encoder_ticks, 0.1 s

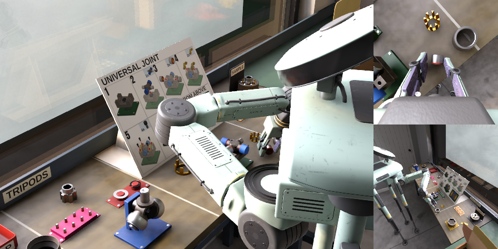R joints 36 103 88 112 -77 -87 -82, 256 -546 29, 24 -38 -90, -92 -40 -7, 38. Torso joints 620. Base. Camera 236 847 876, 17 -86 -49, -98 -20 0
2462,3223,3052,3323,1175,1056,1113,38,620,0,0,2048

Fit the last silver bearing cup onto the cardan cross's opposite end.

2472,3205,3029,3244,1091,1036,1184,38,620,0,0,2048
